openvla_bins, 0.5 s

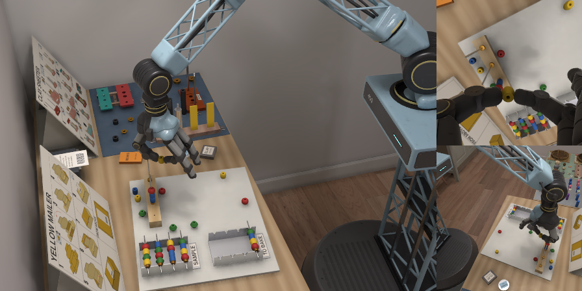R -162 43 1611, 2 78 63, 96 16 -24, 14, tips 0 -21 158, 30 95 176, 0 16 160, -30 102 174. Camera 1228, 0 -77 -63

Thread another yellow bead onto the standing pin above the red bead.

109 138 108 127 112 115 0 128 128 128 128 128 128 128 128 128 128 126 129
